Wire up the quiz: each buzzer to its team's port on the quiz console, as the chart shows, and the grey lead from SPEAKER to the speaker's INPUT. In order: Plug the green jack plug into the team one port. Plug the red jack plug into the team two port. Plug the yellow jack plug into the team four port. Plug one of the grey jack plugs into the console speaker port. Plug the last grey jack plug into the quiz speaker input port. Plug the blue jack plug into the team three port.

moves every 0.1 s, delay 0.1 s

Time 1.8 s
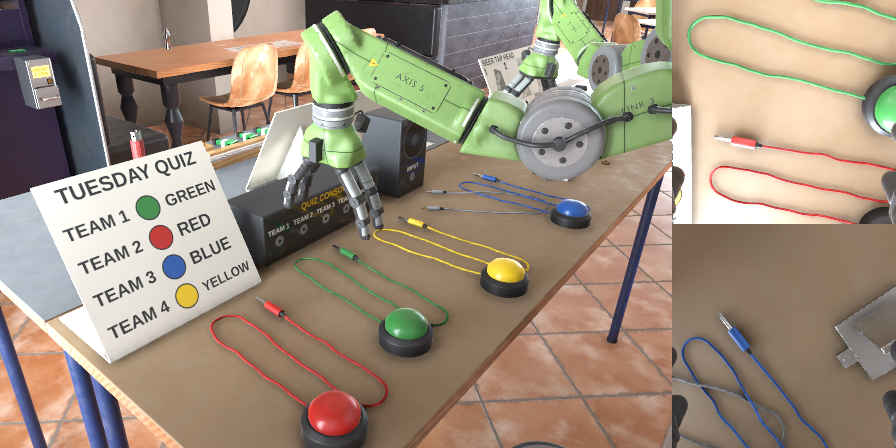C526 R627591603487599508597511523126t518426647i518574647m482574647r482426647e643551524 L500591445499599510580507440126t518574647i518426647m482426647r482574647e569549410

R500499499 L500500499
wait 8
Lt500499500i500501500m500501500r500499500
L502501503502497500500t500494500i500506500m500506500r500494500
L503502508504494500500t500488500i500512500m500512500r500488500
L504505513506490499500t500489500i500511500m500511500r500489500
L504507518507487499500t500491500i500511500m500511500r500489500
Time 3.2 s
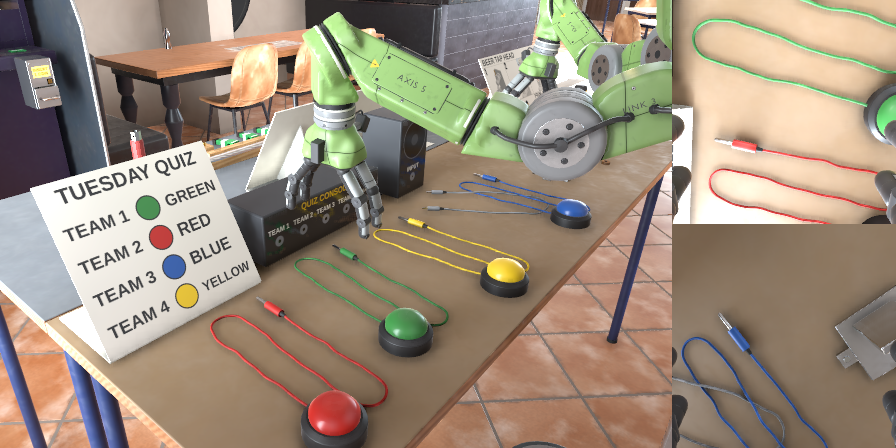C526 R627591603487599508597511523126t518426647i518574647m482574647r482426647e643551524 L500591447498599513582509444118t518567647i518433647m482433647r482567647e570549410

L505508521508485499500t500494500i500511500m500511500r500489500
L505507523509484500500t500495500i500511500m500511500r500489500
L505507523510484500500t500495500i500511500m500511500r500489500
L506508523510484500500t500493500i500511497m500511497r500489497
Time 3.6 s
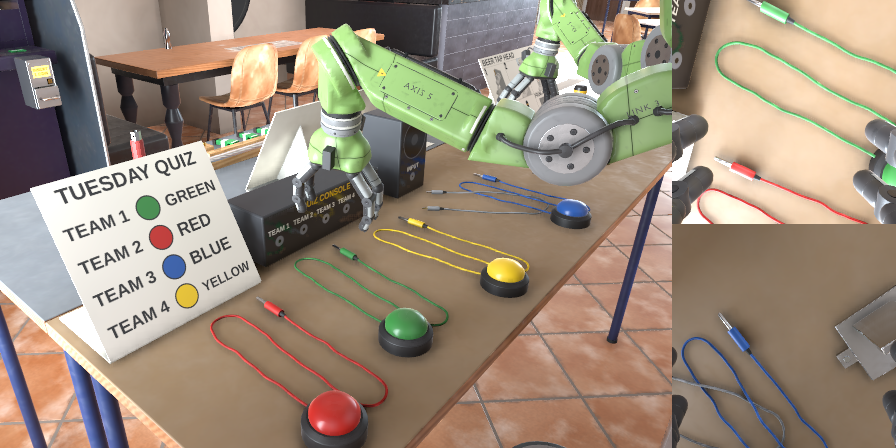C526 R627591603487599508597511523126t518426647i518574647m482574647r482426647e643551524 L502594456496597523592513463094t518557647i518447647m482447647r482553647e573551410

L506508522510484499500t500492500i500511493m500511493r500489493
L505509523510484499500t500492500i500512487m500512487r500488487
Re500499500 L505509522510483500500t500492497i500512487m500512487r500488487e509513497
Re500500500 L500500499500500500500t500491493i500511491m500511491r500489491e499500500
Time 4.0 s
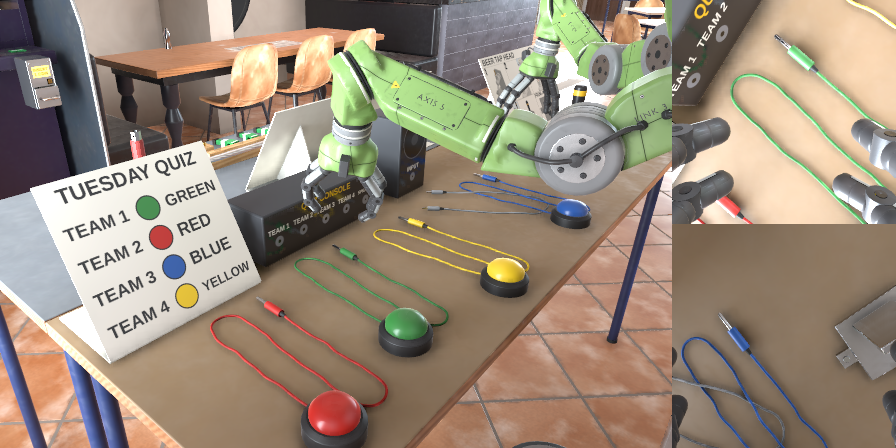C526 R627591603487599508597511523126t518426647i518574647m482574647r482426647e643551524 L504598467490594534598515487070t518548647i518462640m482462640r482538640e576554409

Lt500491490i500503496m500503496r500497496
Lt500489487i500502499m500502499r500498499
Lt500489490i500502499m500502499r500498499
Lt500492495i500501499m500501499r500499499
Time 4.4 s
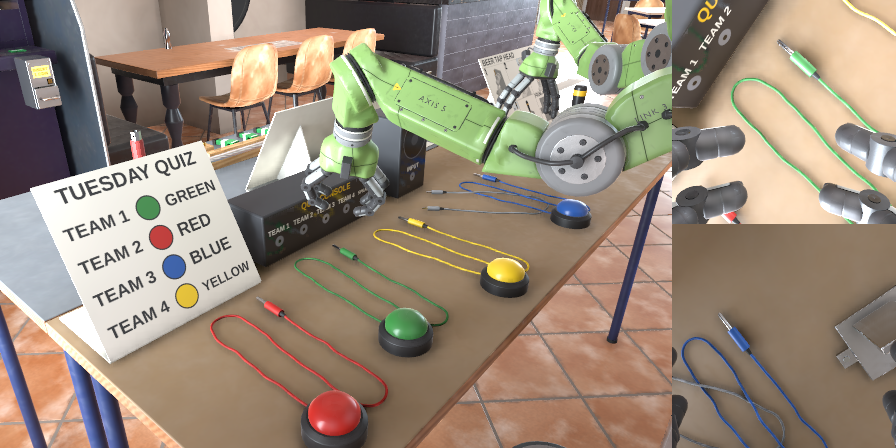C526 R627592603487599508597511523126t518426647i518574647m482574647r482426647e643551524 L504598467490594534598514488046t518533634i518471631m482471631r482529631e576554409

Lt500502504i500505498m500505498r500495498
Lt500499504i500512496m500512496r500488496
Lt500506503i500500501m500500501r500500501
Lt500498496i500497502m500497502r500503502
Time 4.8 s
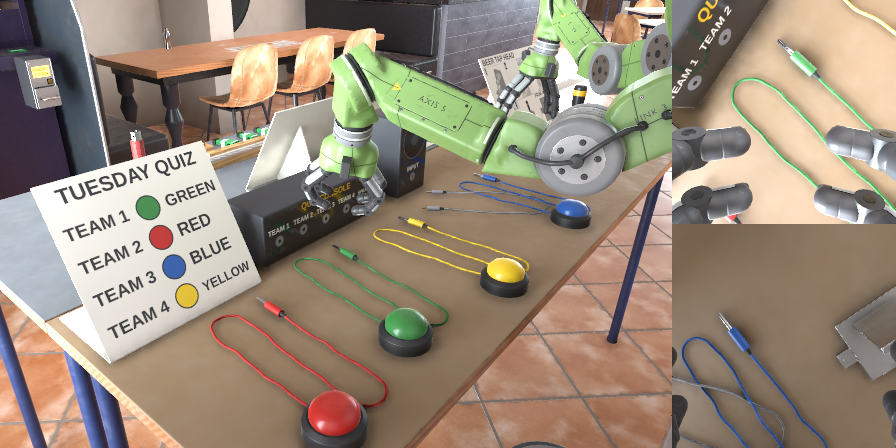C526 R627591603487599508597511523126t518426647i518574647m482574647r482426647e643551524 L504598467490594534598515487038t518531635i518476629m482476629r482524629e576554409

L500500500501499500500t500498495
L501504504502497500500
L501509510504494500500t500499499
L501514517506489500500t500498500
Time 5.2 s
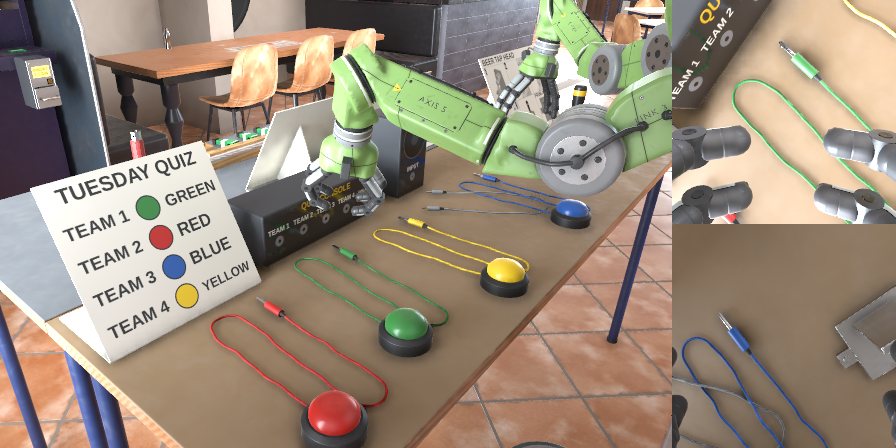C526 R627591603487599508597511523126t518426647i518574647m482574647r482426647e643551524 L504599468490593535598515490039t518528630i518474631m482474631r482526631e577554408

L501517521508486499500
Re500499500 L502519522509485499500e506513497
L503518520509484500500
L504516517509484500500
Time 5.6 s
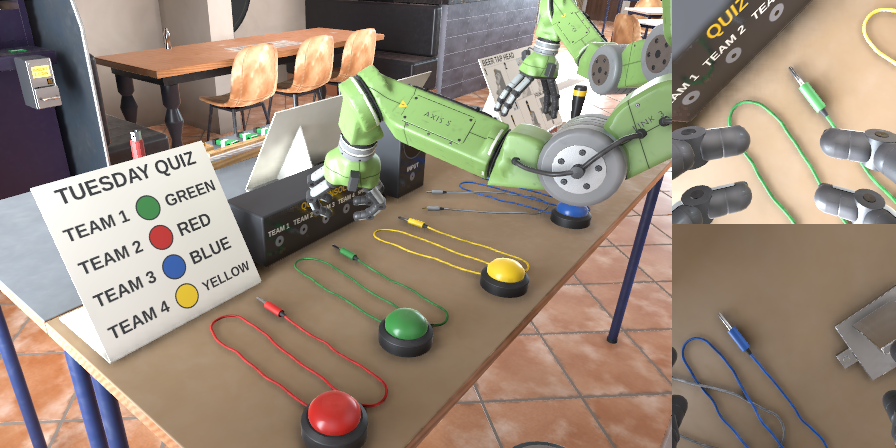C526 R627591603487599508597511523126t518426647i518574647m482574647r482426647e643551524 L504607477483589542599513511037t518527631i518474631m482474631r482526631e579559408

L505514514510484500500
L505514512510483500500
L505514511510483500500
L505514511510484500500
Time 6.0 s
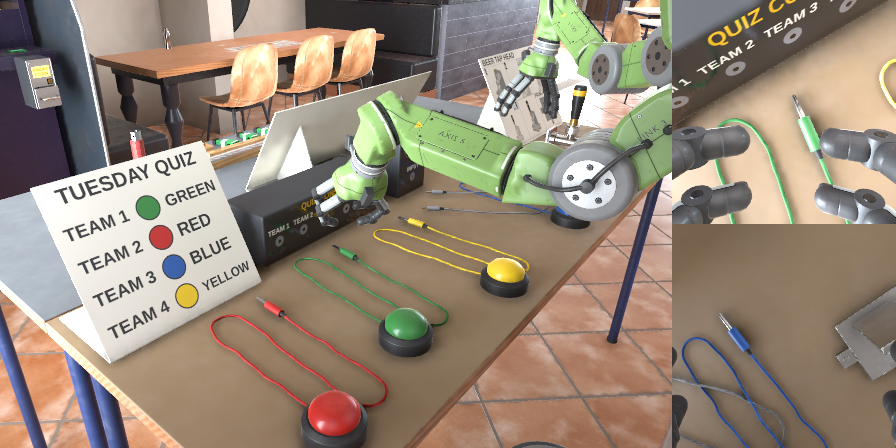C526 R627591603487599508597511523126t518426647i518574647m482574647r482426647e643551524 L506613484473584548593509536037t518526631i518474631m482474631r482526631e583562405

L505513511510484500500
L505512510509485500500
L505511508508486500500
L504508506506490500500
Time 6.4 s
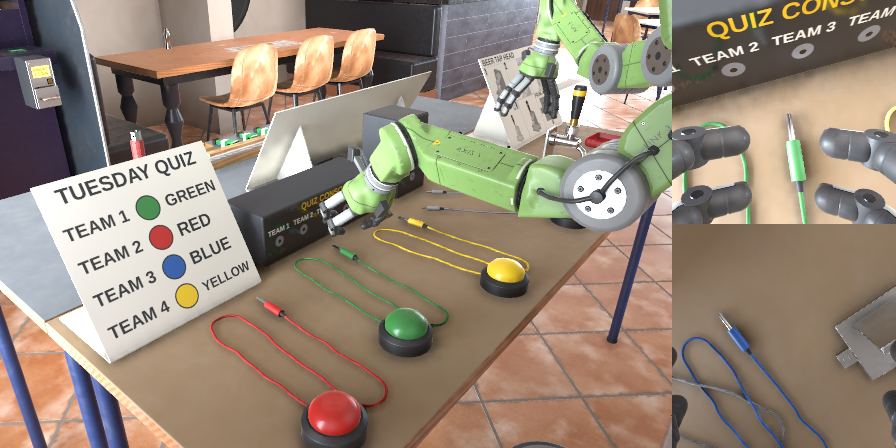C526 R627591603487599508597511523126t518426647i518574647m482574647r482426647e643551524 L507617488464578551584504554037t518526631i518474631m482474631r482526631e585563403

L503505504504494500500
L501502501502497500500
hold
hold
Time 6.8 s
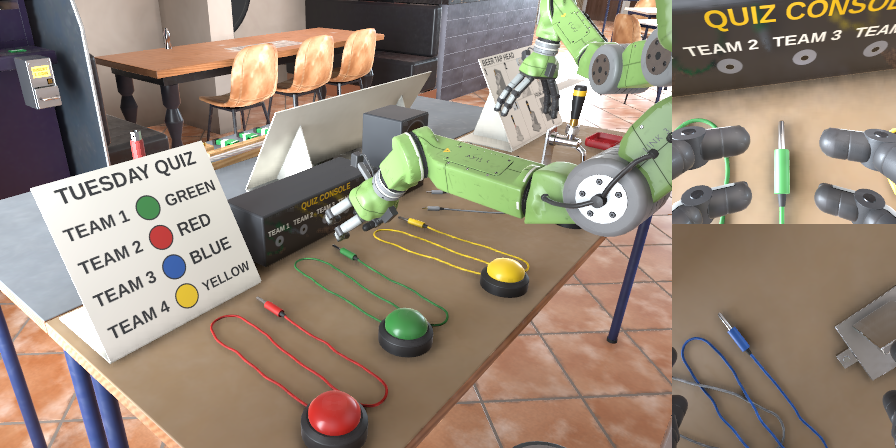C526 R627591603487599508597511523126t518426647i518574647m482574647r482426647e643551524 L508620490459575551578500563037t518526631i518474631m482474631r482526631e586564402

L500499499
hold
hold
L500499498
hold
L500499498
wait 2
L500505499500499500500t500496500i500504500m500504500r500496500
L499512500t500495500i500505500m500505500r500495500
